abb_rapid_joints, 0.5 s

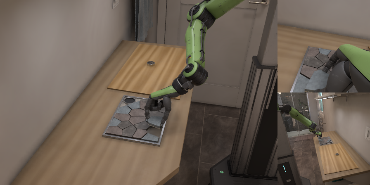R joints -21 47 90 -70 135, 321 -574 66, 37 -15 -92, -34 -94 2, 28, tips 15 17 125, 15 75 125, 6 45 63, -10 43 56. Torso joints 881. Base. Camera 1211 -540 732, -84 -9 -53, -11 99 1
MoveAbsJ [-21.2,47.3,90.0,-69.7,135.2], vmax, fine, tool0;
g_MoveTo 27.8;
Set_thumb [15.0,16.9,124.5];
Set_index [14.5,74.8,125.4];
Set_middle [6.5,44.6,63.0];
Set_ring [-10.0,43.5,56.0];
Set_torso [880.8];
Set_base [0.0,0.0,0.0];

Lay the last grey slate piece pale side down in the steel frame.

MoveAbsJ [-20.9,47.1,89.7,-69.1,134.6], vmax, fine, tool0;
g_MoveTo 12.7;
Set_thumb [16.2,35.4,121.4];
Set_index [16.9,56.5,121.3];
Set_middle [6.5,44.6,62.9];
Set_ring [-10.0,43.6,56.0];
